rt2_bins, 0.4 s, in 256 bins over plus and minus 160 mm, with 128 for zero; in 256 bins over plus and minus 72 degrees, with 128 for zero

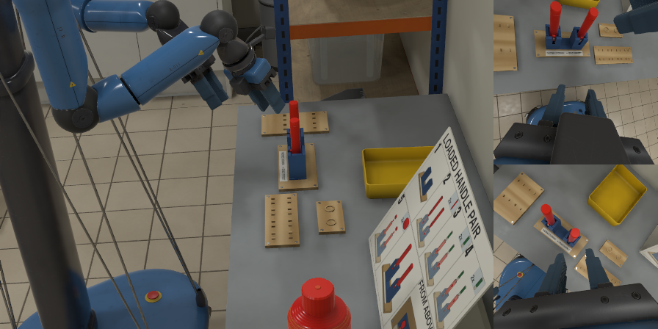R 462 -44 214, 41 18 -90, 73 -66 20, 34. L 339 55 180, 49 -31 -82, -27 -94 19, 36. Base. Camera 509 -1600 1075, -6 84 -54, 100 2 -8

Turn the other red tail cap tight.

0 114 120 135 132 116 128 163 128 128 128 128 128 128 157 128 128 128
